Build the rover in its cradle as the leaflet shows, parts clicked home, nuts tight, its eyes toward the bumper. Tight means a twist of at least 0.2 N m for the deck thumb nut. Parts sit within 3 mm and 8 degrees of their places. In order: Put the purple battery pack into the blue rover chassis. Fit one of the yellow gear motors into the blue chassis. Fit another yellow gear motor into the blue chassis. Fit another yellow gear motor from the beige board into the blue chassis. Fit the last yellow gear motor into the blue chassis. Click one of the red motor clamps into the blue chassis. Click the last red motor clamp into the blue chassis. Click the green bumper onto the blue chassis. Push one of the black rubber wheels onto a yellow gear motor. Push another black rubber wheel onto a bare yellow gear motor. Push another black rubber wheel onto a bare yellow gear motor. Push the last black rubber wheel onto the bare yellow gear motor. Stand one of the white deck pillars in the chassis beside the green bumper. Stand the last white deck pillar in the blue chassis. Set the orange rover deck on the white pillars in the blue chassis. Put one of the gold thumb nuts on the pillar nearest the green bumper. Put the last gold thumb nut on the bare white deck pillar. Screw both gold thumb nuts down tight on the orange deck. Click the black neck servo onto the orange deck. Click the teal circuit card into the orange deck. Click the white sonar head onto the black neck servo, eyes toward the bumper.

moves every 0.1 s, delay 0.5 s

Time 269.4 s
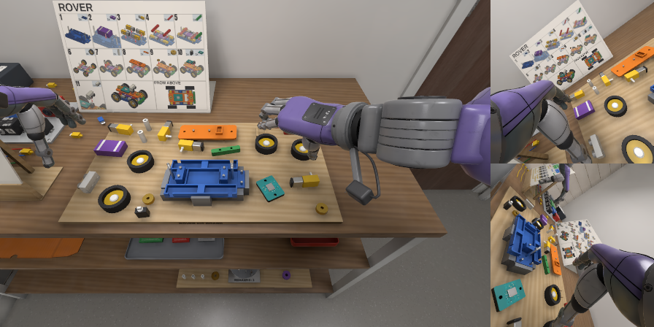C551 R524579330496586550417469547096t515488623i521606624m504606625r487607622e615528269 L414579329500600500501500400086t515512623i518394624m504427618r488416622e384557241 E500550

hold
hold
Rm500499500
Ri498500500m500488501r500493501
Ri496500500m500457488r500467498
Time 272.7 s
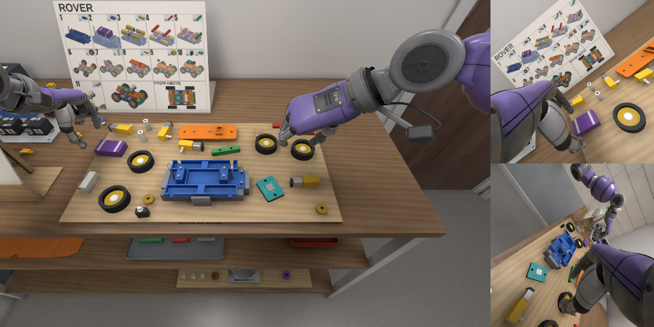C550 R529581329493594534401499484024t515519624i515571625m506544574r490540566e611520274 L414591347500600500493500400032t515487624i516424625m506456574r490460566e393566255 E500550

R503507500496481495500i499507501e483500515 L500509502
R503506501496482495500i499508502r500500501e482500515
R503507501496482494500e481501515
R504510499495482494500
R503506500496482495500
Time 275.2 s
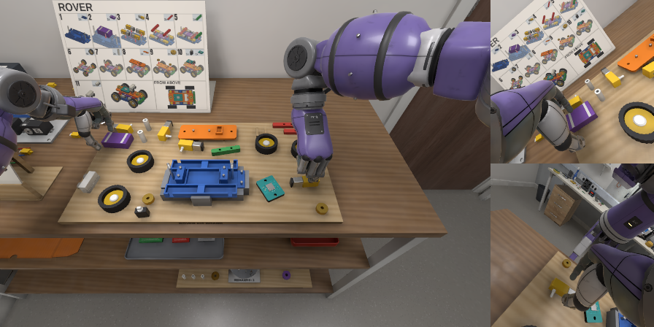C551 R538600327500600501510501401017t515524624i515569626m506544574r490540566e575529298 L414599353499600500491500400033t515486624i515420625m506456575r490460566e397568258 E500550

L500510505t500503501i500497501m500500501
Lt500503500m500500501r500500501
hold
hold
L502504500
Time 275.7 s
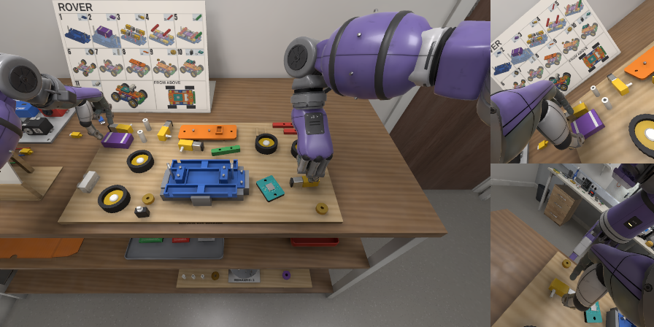C551 R538600327500600501510501400017t515524624i515569626m506544574r490540566e575528298 L414598359500600500492500400025t515481624i515425625m506456574r490460566e400568264 E500550

L504508499
L505511499
L504511499
L502509499
L500506498
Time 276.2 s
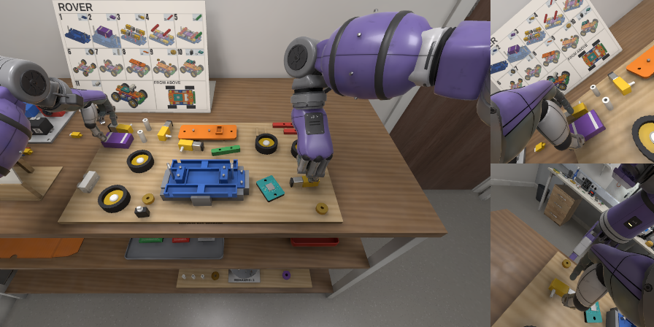C551 R538600327500600501510501400017t515524624i515569626m506544574r490540566e575528298 L414599360500600500492500400028t515483624i515423626m506456575r490460566e401568264 E500550

L500504498
L500504497
L500504497
L499503497
L499502498
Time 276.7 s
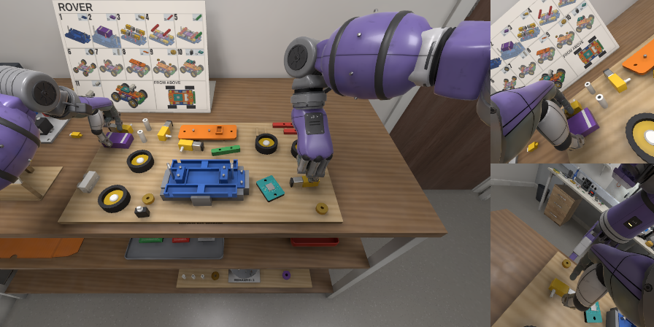C551 R538600327500600501510501400017t515524624i515569626m506544574r490540566e575528298 L416604359500600500492500400029t515483624i515423626m506456575r490460566e401571263 E500550

hold
hold
Lt500494500
L500501499
hold
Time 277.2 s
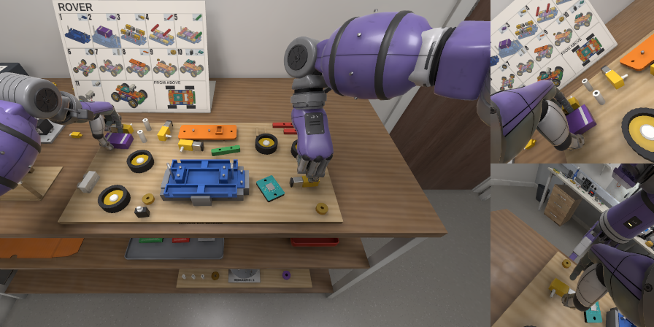C551 R538600327500600501510501400017t515524624i515569626m506544574r490540566e575528298 L416606358500600500492500400029t515483624i515423626m506456575r490460566e401571261 E500550

Lt500496500
Lt500497500
Lt500497500
Lt500501500i500501500
Lt501491498i501512498m500500498r500500498
Lt502480495i502522495m500500497r500500497
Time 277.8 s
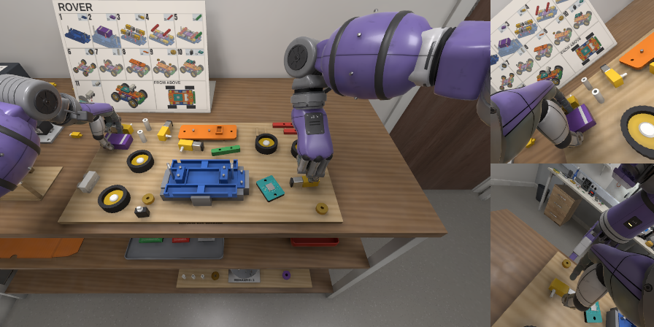C551 R538600327500600501510501400017t515524624i515569626m506544574r490540566e575528298 L416606357500600500492500400023t515477624i515423626m506456575r490460566e401571261 E500550

Lt502473491i503528492m500500497
Lm500500497r500500497
Lt502472491i503528492m500500497r500500497
Lm500500497
Lm500500497r500500497
Lm500500497
Lm500500497r500499497
hold
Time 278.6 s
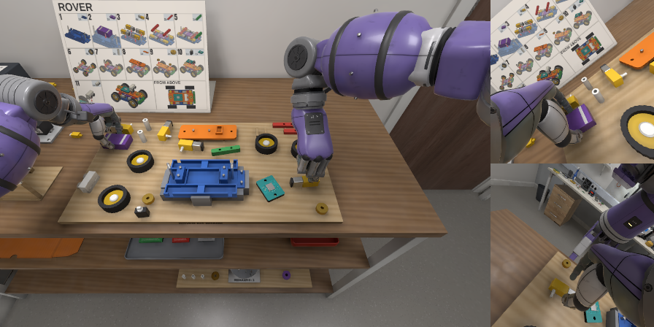C551 R538600327500600501510501400017t515524624i515569626m506544574r490540566e575528298 L416607357500600500492500400019t515474624i515426625m506456570r490460562e401571261 E500550

L502493499m500500497r500499498
L506480497
L514469492m500499498r500499498
L524463487499499499500
L533462483498499499500
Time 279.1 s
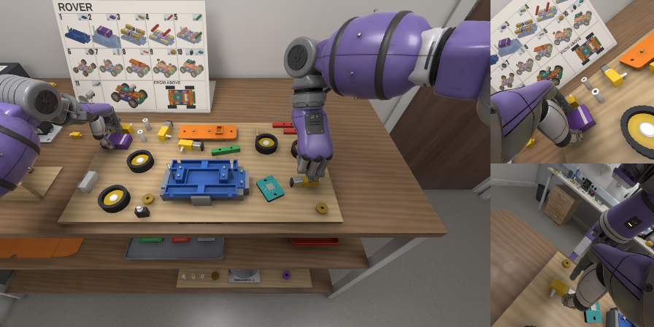C551 R538600327500600501510501400017t515524624i515569626m506544574r490540566e575528298 L416607357500600500492500400019t515475624i514426625m506456566r490459558e401571261 E500550

L538464481498499499500
L541470478497499499500
L543474477
L544479477498500499500
L546480476498499498500
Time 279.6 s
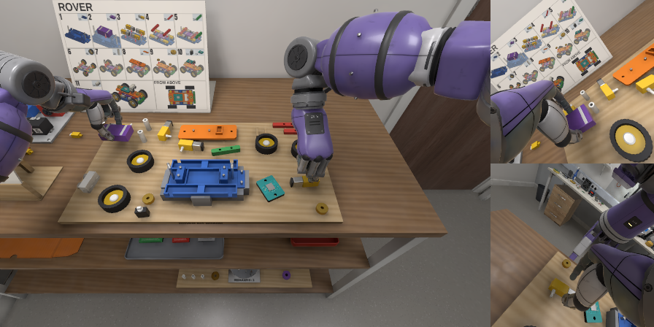C550 R538600327500600501510501400017t515524624i515569626m506544574r490540566e575528298 L425592352501600500494500400019t515475624i514426625m506455563r490458556e400568262 E500550

L547484476497499498500
L548487475e518499519
L546498476498500499500e513495515
L544511477497499499500e512500510
L540524479e509503506
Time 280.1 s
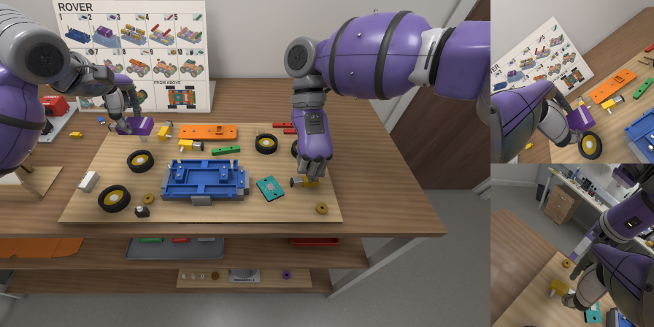C551 R538600327500600501510501400017t515524624i515569626m506544574r490540566e575528298 L447579341502600497495497400019t515475624i514426625m506455563r490458556e404568268 E500550

L535534482498499498500e509511500
L527536486e508516495
L517532490499500499500t501473491i505528492r500499500
L508522495
L503511498
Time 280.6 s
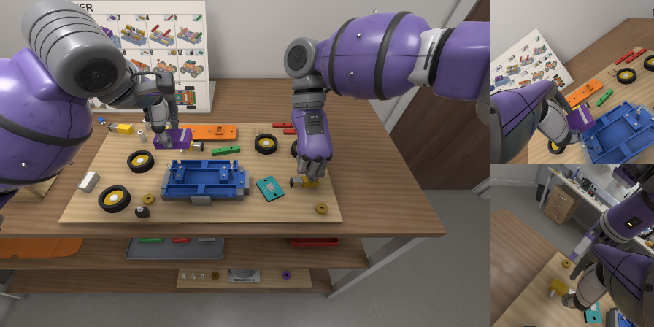C550 R538600327500600501510501400017t515524624i515569626m506544574r490540566e575529298 L471581328504600493497493400019t515475624i514426625m506455563r490458556e411569275 E500550

L501502500
hold
hold
L500500500499498500500t505473491
L500502499499495499500
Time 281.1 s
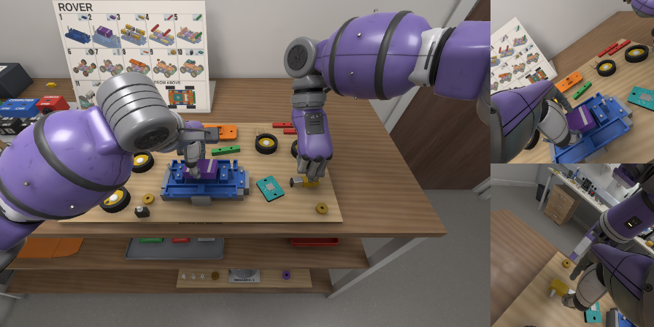C551 R538600327500600501510501400017t515524624i515569626m506544574r490540566e575528298 L479594324505600492497492400019t513474624i516426625m506455563r490457556e414575272 E500550

L500503499499493499500
L500503499499494500500
L500503499499495500500
L501503499
L500502500
